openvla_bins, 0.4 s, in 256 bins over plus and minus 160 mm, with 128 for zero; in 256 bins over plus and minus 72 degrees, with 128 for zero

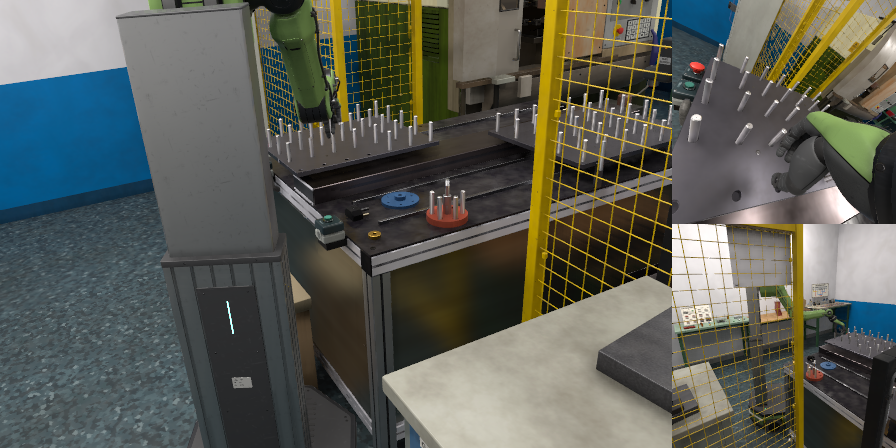R -22 -307 1943, 9 89 45, 14 -46 88, 24, tips 15 27 124, 24 66 126, 6 66 125, -10 40 66. Base. Camera 747, -7 -90 -43

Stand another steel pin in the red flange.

83 126 171 127 115 121 64 128 128 128 128 128 128 128 128 128 128 128 128 128 128 128
